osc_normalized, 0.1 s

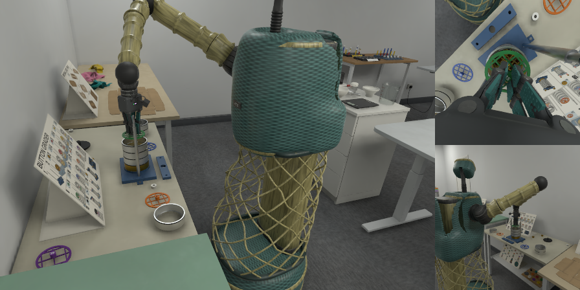R 598 -154 194, -1 0 -100, 89 46 0, 11. Base. Camera 812 995 698, -42 -79 -45, -89 45 4

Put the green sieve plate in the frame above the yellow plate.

[0.000, 0.004, -0.052, 0.000, 0.000, 0.000, 0.99, 0.000, 0.000, 0.000]
